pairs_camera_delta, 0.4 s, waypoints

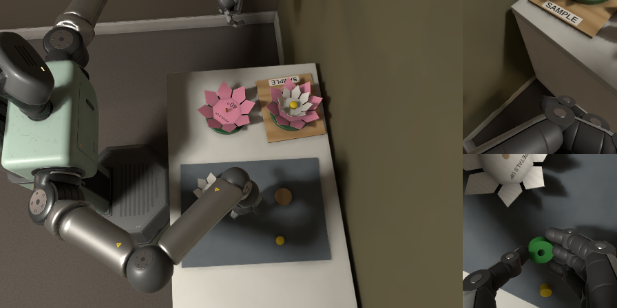R 44 168 1201, 3 28 96, 68 -71 18, 25, tips 0 -21 144, 23 16 146, 0 22 147, -23 15 145. L 48 -505 1407, 54 58 61, -67 73 -10, 0, tips 0 8 133, 23 39 43, 0 15 56, -23 40 39. Base. Camera 1291, 0 -31 -95

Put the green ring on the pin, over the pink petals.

R: position x=-16 y=-99 z=+21 rotation rx=+0.2 ry=-2.4 rz=-6.1 grip=-15 thumb thumb_x=+0 thumb_y=+5 thumb_z=-2 index index_x=+0 index_y=+0 index_z=+0 middle middle_x=+0 middle_y=-10 middle_z=-3 ring ring_x=+0 ring_y=+0 ring_z=+0 | L: position x=+0 y=+0 z=+0 rotation rx=-0.1 ry=+0.0 rz=+0.0 thumb thumb_x=+0 thumb_y=-5 thumb_z=-1 index index_x=+0 index_y=-28 index_z=-22 middle middle_x=+0 middle_y=-17 middle_z=-32 ring ring_x=+0 ring_y=-35 ring_z=-20 | base forward=+0 left=+0 turn_left=+0.0
